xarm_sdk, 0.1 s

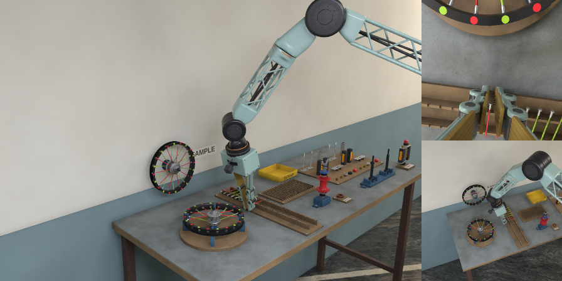R 846 -202 38, -17 -20 -97, 76 -65 0, 10. Base. Camera 802 1319 733, 12 -95 -28, -99 -12 0
arm.set_servo_cartesian([846.3, -201.6, 38.3, -180.0, 15.2, 49.6])
arm.set_gripper_position(48)
base.move(0.0, 0.0, 0.0)

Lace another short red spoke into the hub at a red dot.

arm.set_servo_cartesian([847.0, -202.0, 38.2, -180.0, 15.2, 49.6])
arm.set_gripper_position(0)
